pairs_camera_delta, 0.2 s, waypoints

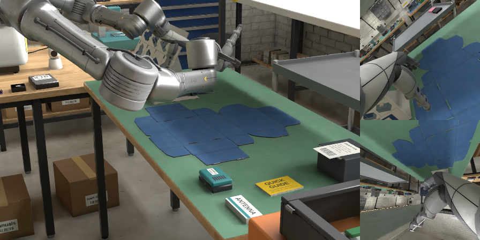R 162 -220 1662, 56 -59 58, -20 58 79, 104, tips 9 -10 133, 25 112 135, 6 113 135, -11 113 131. L 6 -172 1963, 1 94 35, -93 14 -35, 104, tips 9 10 133, 25 -112 135, 6 -113 135, -11 -113 131. Base. Camera 1477, -2 -94 -35

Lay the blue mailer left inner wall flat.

R: position x=+36 y=+12 z=+10 rotation rx=+19.0 ry=+3.0 rz=+39.5 thumb thumb_x=+0 thumb_y=+0 thumb_z=+0 index index_x=+0 index_y=+0 index_z=+0 middle middle_x=+0 middle_y=+0 middle_z=+0 ring ring_x=+0 ring_y=+0 ring_z=+0 | L: rotation rx=+0.0 ry=+0.0 rz=+0.1 | base forward=+0 left=+0 turn_left=+0.0
